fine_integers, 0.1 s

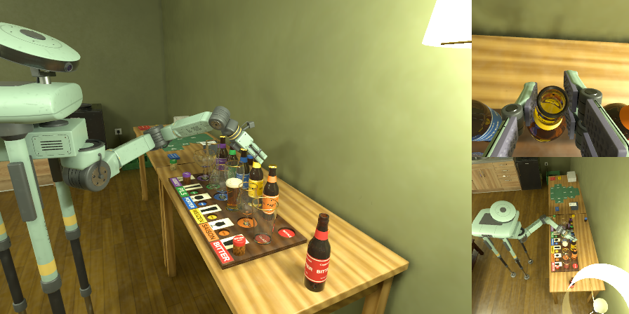R 870 27 234, 71 5 -70, 15 -99 7, 27. Base. Camera 446 -971 602, 29 90 -33, 95 -30 2
87033,2662,23446,28767,2571,12103,2731,0,0,0

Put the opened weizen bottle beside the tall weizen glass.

86968,2676,23449,28770,2575,12098,1732,19,4,0
